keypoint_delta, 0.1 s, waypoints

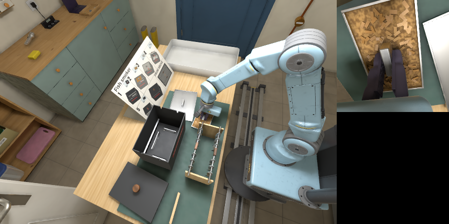R 121 741 393, -14 95 -28, -90 0 44, 12. Camera 785, -8 86 51, 100 9 0

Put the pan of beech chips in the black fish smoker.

R500430510490500505510500495
